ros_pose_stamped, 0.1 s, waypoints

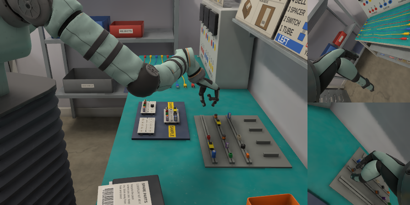R 451 -568 68, 0 0 -100, 35 -93 0, 11, tips 13 23 104, 13 56 105, 5 37 62. L 554 82 255, 0 0 -100, -100 0 0, 81, tips 13 10 103, 18 -89 104, 3 -89 105. Base. Camera -493 -743 511, 84 35 -42, 38 -92 -2
right_pose: {position: {x: 0.4511, y: -0.5685, z: 0.0681}, orientation: {x: -0.984, y: -0.180, z: 0.000, w: 0.001}}
right_gripper: {position: 0.0109}
right_thumb: {thumb_x: 0.0126, thumb_y: 0.0225, thumb_z: 0.1045}
right_index: {index_x: 0.0129, index_y: 0.0555, index_z: 0.1053}
right_middle: {middle_x: 0.0049, middle_y: 0.0366, middle_z: 0.0623}
left_pose: {position: {x: 0.5541, y: 0.0820, z: 0.2555}, orientation: {x: 0.707, y: -0.707, z: -0.002, w: 0.000}}
left_gripper: {position: 0.0806}
left_thumb: {thumb_x: 0.0127, thumb_y: 0.0103, thumb_z: 0.1033}
left_index: {index_x: 0.0178, index_y: -0.0890, index_z: 0.1043}
left_middle: {middle_x: 0.0034, middle_y: -0.0895, middle_z: 0.1053}
base: {forward: 0.0000, left: 0.0000, turn_left: 0.000}

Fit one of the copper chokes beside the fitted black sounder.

right_pose: {position: {x: 0.4514, y: -0.5982, z: 0.0565}, orientation: {x: -0.984, y: -0.181, z: -0.001, w: 0.001}}
right_gripper: {position: 0.0108}
right_thumb: {thumb_x: 0.0125, thumb_y: 0.0228, thumb_z: 0.1045}
right_index: {index_x: 0.0122, index_y: 0.0551, index_z: 0.1053}
right_middle: {middle_x: 0.0056, middle_y: 0.0364, middle_z: 0.0613}
left_pose: {position: {x: 0.5534, y: 0.0821, z: 0.2546}, orientation: {x: 0.707, y: -0.707, z: -0.001, w: 0.000}}
base: {forward: -0.0002, left: 0.0002, turn_left: -0.001}
